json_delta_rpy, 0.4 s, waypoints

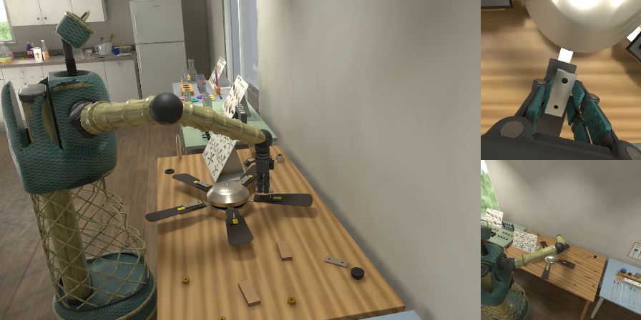R 738 -571 879, 1 1 -100, 54 84 1, 31. Base. Camera 1 -2060 1708, 36 85 -39, 91 -40 -4

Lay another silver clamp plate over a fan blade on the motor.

{"arm": {"position": {"x": -1.5, "y": -5.1, "z": -4.2}, "rotation": {"roll": -0.3, "pitch": 0.0, "yaw": 0.0}, "grip": 0.18}}
